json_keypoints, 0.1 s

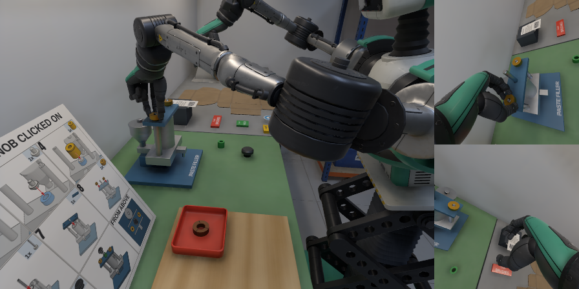R 582 -154 271, 1 0 -100, 100 -6 1, 42, tips 15 18 124, 24 76 126, 6 75 125, -10 40 66, -21 39 60. L 637 122 194, 1 0 -100, -68 74 -1, 19, tips 24 -30 124, 24 -65 125, 4 -63 124, -10 -40 60, -21 -40 54. Base. Camera 358 685 422, 19 -87 -46, -98 -22 2
{"right": {"points": [581.4, -153.6, 390.9, 551.0, -152.2, 270.7, 613.3, -155.6, 271.1], "thumb": [14.6, 17.9, 124.4], "index": [24.0, 75.6, 125.5], "middle": [6.2, 75.1, 124.8], "ring": [-10.3, 40.2, 65.7], "little": [-21.1, 38.8, 60.0]}, "left": {"points": [635.9, 122.0, 314.1, 624.2, 136.4, 193.9, 650.5, 107.7, 194.2], "thumb": [24.0, -30.3, 123.8], "index": [23.6, -65.1, 125.3], "middle": [4.4, -63.2, 124.1], "ring": [-10.0, -39.8, 59.9], "little": [-21.2, -39.7, 54.4]}, "base": [0.0, 0.0, 0.000]}

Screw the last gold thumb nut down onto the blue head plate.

{"right": {"points": [581.1, -154.0, 390.9, 550.7, -152.5, 270.7, 613.0, -155.9, 271.1], "thumb": [14.7, 17.9, 124.4], "index": [23.9, 75.6, 125.5], "middle": [6.1, 75.2, 124.8], "ring": [-10.5, 40.5, 65.7], "little": [-20.7, 38.7, 60.0]}, "left": {"points": [635.9, 121.4, 314.6, 629.1, 130.5, 194.5, 645.2, 112.4, 194.7], "thumb": [12.0, -52.3, 115.8], "index": [21.5, -52.1, 121.3], "middle": [6.4, -55.2, 121.1], "ring": [-10.0, -40.8, 56.9], "little": [-21.2, -40.7, 52.4]}, "base": [0.2, 0.0, -0.001]}
